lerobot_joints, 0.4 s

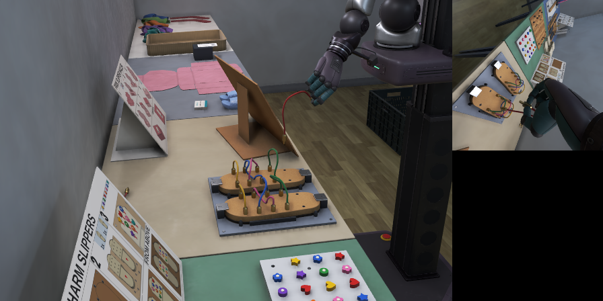R joints -45 23 -5 133 12 -20 -67, 407 241 258, 59 -26 -76, 20 97 -17, 0, tips 18 37 106, 19 57 107, 7 45 63, -11 43 55, -22 42 50. Torso joints 825. Base. Camera 764 1444 689, -9 -90 -42, -99 12 -4
{"j1.pos": -45.2, "j2.pos": 22.6, "j3.pos": -5.2, "j4.pos": 132.8, "j5.pos": 12.3, "j6.pos": -19.9, "j7.pos": -67.0, "grip.pos": 0, "thumb_x.pos": 17.7, "thumb_y.pos": 36.7, "thumb_z.pos": 106.2, "index_x.pos": 18.5, "index_y.pos": 56.9, "index_z.pos": 107.4, "middle_x.pos": 6.7, "middle_y.pos": 44.8, "middle_z.pos": 62.5, "ring_x.pos": -10.5, "ring_y.pos": 43.4, "ring_z.pos": 55.4, "little_x.pos": -22.2, "little_y.pos": 42.0, "little_z.pos": 50.5, "t1.pos": 825.3, "forward.pos": 0.0, "left.pos": 0.0, "turn_left.pos": 0.0}

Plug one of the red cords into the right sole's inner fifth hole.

{"j1.pos": -48.6, "j2.pos": 42.1, "j3.pos": -1.0, "j4.pos": 133.8, "j5.pos": 20.4, "j6.pos": -49.7, "j7.pos": -57.5, "grip.pos": 0, "thumb_x.pos": 18.9, "thumb_y.pos": 51.2, "thumb_z.pos": 99.1, "index_x.pos": 22.5, "index_y.pos": 40.8, "index_z.pos": 95.2, "middle_x.pos": 6.7, "middle_y.pos": 44.8, "middle_z.pos": 62.4, "ring_x.pos": -10.3, "ring_y.pos": 43.0, "ring_z.pos": 55.4, "little_x.pos": -21.6, "little_y.pos": 41.6, "little_z.pos": 51.2, "t1.pos": 825.4, "forward.pos": 0.1, "left.pos": 0.0, "turn_left.pos": 0.0}
